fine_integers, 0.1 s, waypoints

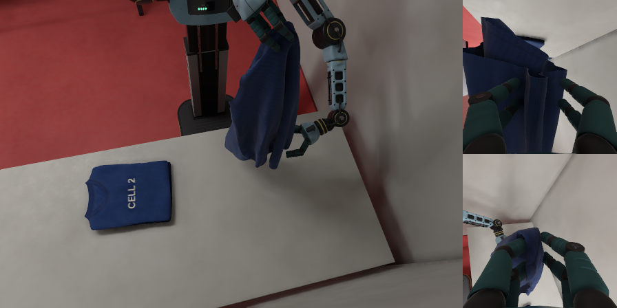R 536 60 821, 58 59 -56, 81 -35 47, 0, tips 17 -8 132, 19 7 133, -19 7 132, -19 -5 132. L 583 170 288, 18 -94 -29, 98 19 0, 60, tips 19 38 131, 19 -38 131, -19 -38 131, -19 38 131. Base. Camera 989 -185 1362, -36 13 -93, 22 97 5
53614,6034,82102,-20676,-17380,-14316,0,1726,-831,13203,1857,716,13255,-1857,747,13233,-1857,-454,13173,58299,16978,28823,12550,15272,-9320,5951,1858,3811,13106,1857,-3760,13093,-1857,-3808,13092,-1857,3779,13066,0,0,0

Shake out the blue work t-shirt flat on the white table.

53566,6003,82144,-20738,-17314,-14282,0,1858,1943,11419,1857,-3227,10281,-1857,-3042,10332,-1857,3175,10271,58293,16975,28822,12548,15274,-9321,4754,1858,3147,13108,1857,-3125,13095,-1857,-3146,13094,-1857,3116,13068,4,-28,-4
